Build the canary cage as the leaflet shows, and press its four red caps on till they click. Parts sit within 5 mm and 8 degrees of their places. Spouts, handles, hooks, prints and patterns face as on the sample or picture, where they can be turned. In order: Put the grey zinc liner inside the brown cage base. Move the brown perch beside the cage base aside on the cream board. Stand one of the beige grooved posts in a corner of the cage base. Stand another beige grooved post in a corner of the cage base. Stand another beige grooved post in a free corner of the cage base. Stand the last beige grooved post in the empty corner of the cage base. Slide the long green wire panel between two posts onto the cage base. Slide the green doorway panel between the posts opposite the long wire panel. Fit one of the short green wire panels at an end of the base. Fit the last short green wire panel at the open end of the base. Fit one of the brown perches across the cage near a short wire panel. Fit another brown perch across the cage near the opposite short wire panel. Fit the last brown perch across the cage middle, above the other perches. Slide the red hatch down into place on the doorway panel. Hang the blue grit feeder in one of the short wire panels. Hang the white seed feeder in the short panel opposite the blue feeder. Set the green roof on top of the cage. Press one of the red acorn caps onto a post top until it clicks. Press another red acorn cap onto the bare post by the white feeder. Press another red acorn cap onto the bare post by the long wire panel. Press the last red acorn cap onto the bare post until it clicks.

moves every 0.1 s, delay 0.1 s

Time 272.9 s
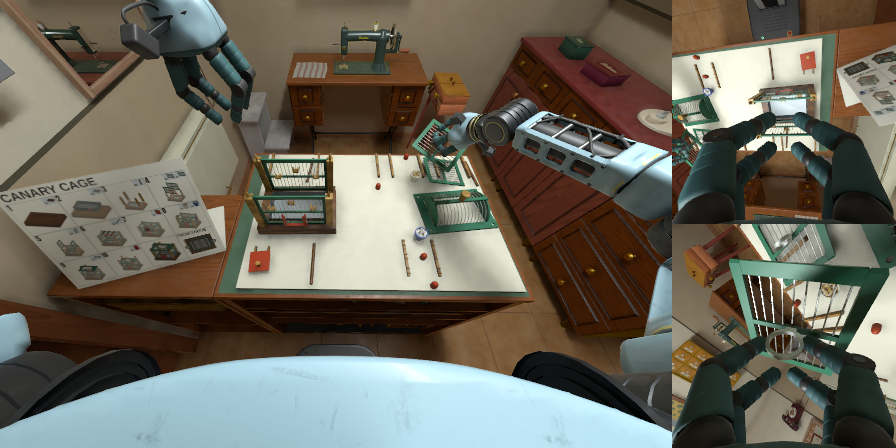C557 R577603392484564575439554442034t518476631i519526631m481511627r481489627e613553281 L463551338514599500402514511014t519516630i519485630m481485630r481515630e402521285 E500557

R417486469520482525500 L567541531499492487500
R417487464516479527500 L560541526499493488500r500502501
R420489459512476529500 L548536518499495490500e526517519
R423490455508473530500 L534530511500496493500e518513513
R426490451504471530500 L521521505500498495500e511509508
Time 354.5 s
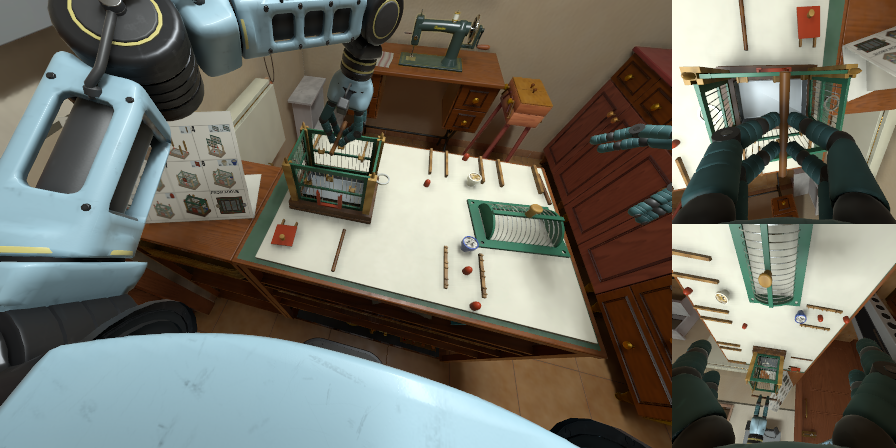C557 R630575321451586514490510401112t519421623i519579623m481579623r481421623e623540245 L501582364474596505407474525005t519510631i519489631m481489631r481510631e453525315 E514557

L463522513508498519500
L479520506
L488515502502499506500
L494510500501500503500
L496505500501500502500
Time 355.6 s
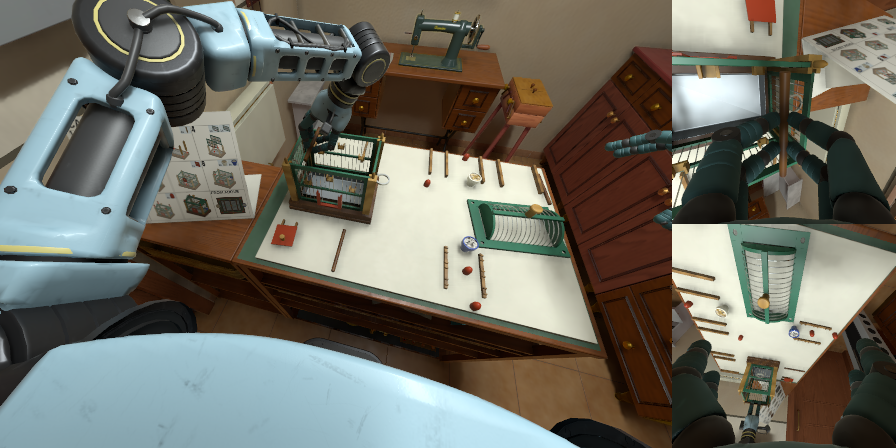C557 R637576320456589511495509401112t519421623i519579623m481579623r481421623e622539248 L488590369453587513415451519005t519510631i519489631m481489631r481510631e454527316 E514557

L498502499
L498503499501501500500
L499504499
L499504499501501499500
L499505499
L498506499
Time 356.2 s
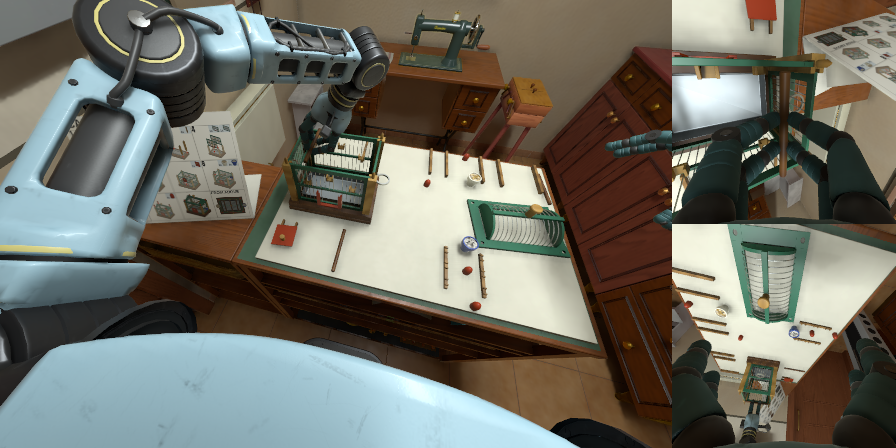C557 R637576320456589511495509401112t519421623i519579623m481579623r481421623e622539248 L488592369453587514415451520005t519510631i519489631m481489631r481510631e453527316 E514557

L498506499
L498507499
L498506499
L499505499
L499503499
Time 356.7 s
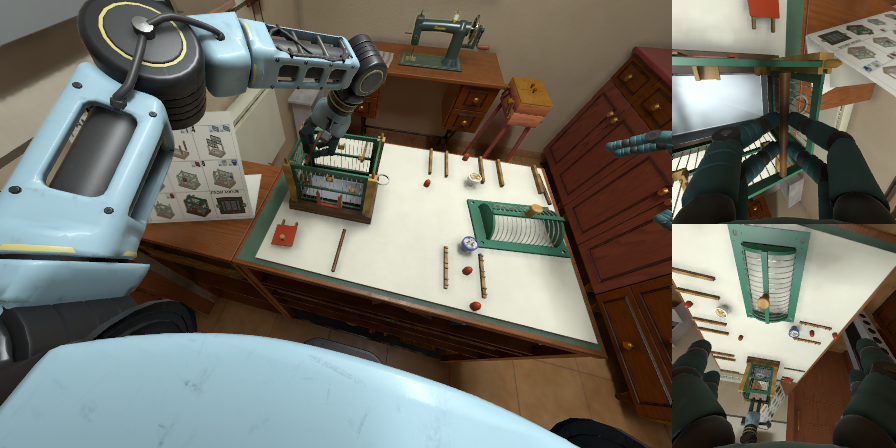C557 R637576320456589511495509401112t519421623i519579623m481579623r481421623e622539248 L488594369453587514415451520005t519510631i519489631m481489631r481510631e453529316 E514557

hold
hold
hold
L498511499
L498523499
L498532499
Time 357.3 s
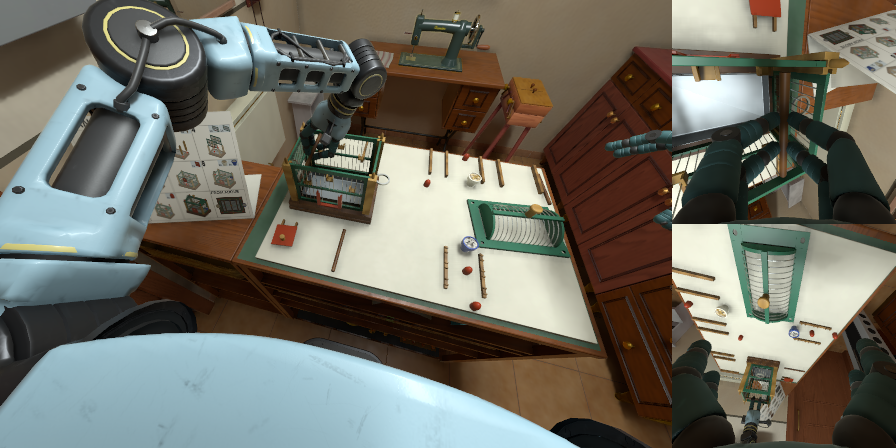C557 R637576320456589511495509401112t519421623i519579623m481579623r481421623e622539248 L488596369453587514415451520005t519510631i519489631m481489631r481510631e453529317 E514557

L499534499e507516503
L499528499
L499519499
L499510498
hold
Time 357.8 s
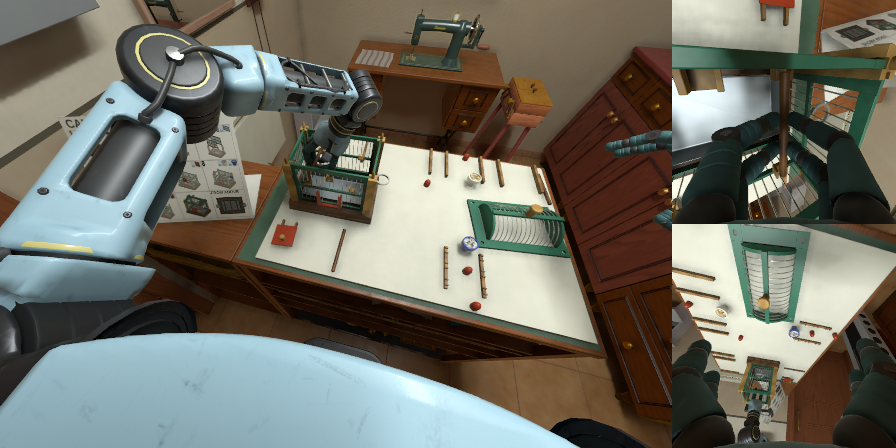C557 R637576320456589511495509401112t519421623i519579623m481579623r481421623e622539248 L488608369453587514415451520005t519510631i519489631m481489631r481510631e455535318 E514557

L498501499
hold
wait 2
L499499499t500494498i500510496m500510495r500490496
L500497499t500498500i500503499m500504499r500497499
L502493498t500501500i500499500m500499500r500501500
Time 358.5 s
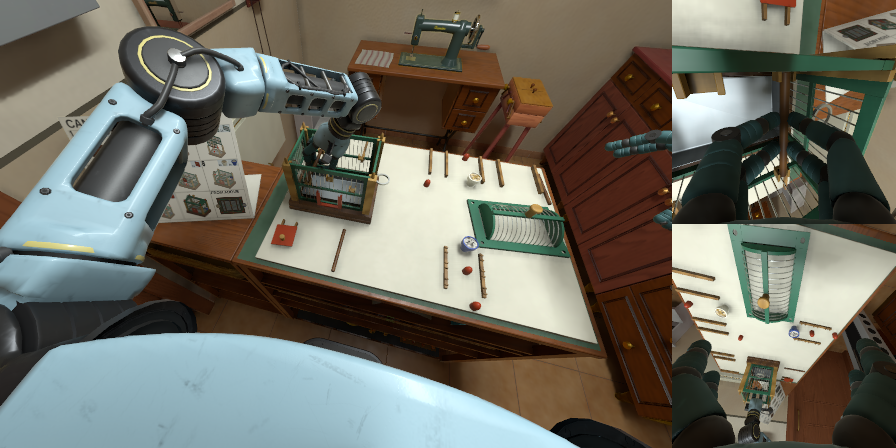C557 R637576320456589511495509401112t519421623i519579623m481579623r481421623e622539248 L488608369453587514415451520005t519511631i519489631m481489631r481510631e455535318 E514557

L505487497t500503500i500497500m500497500r500503500
L511477496t500505500i500495500m500495500r500505500
L515470495t500508500i500492500m500492500r500509500
L512475495t500506500i500494500m500494500r500507500
L507484496
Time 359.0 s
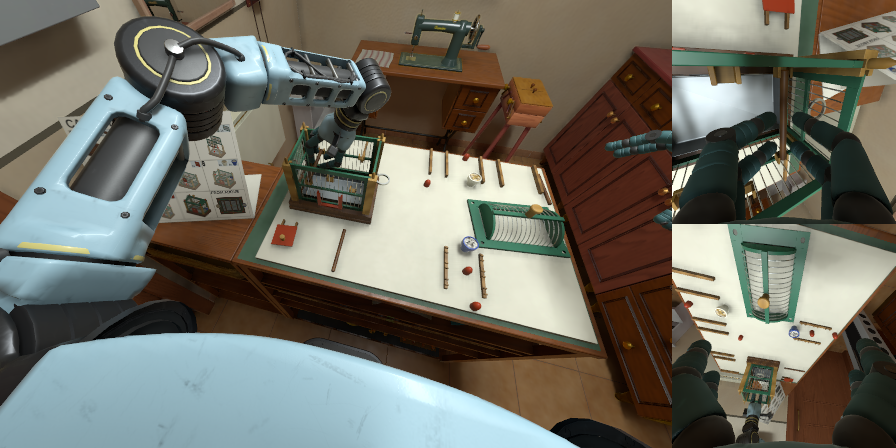C557 R637576320456589511495509401112t519421623i519579623m481579623r481421623e622539248 L492601368453587515415451520018t519517631i519483631m481483631r481517632e456533317 E514557

hold
L499498499
hold
hold
L493486500
